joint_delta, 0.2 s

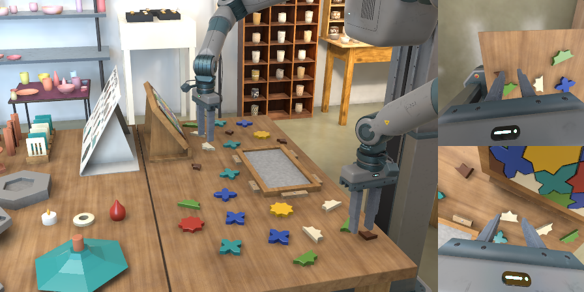R joints 68 38 -106 92 -111 62 -133, 565 -234 53, 0 0 -100, 27 -96 0, 61. L joints 61 76 -117 121 47 -50 -20, 316 443 53, 0 1 -100, 99 12 0, 35. Torso joints 907. Base. Camera 893 1299 683, -22 -89 -40, -97 24 1

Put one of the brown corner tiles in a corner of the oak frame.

R500499500498501500499500 L477498492555436473573500 B500500500
